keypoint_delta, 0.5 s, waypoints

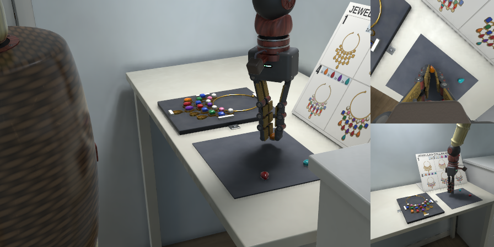R 163 421 924, 1 100 1, 84 0 -54, 14. Camera 1246, -2 39 92, 100 6 0

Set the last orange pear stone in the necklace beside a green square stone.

R430466574517500499482500501
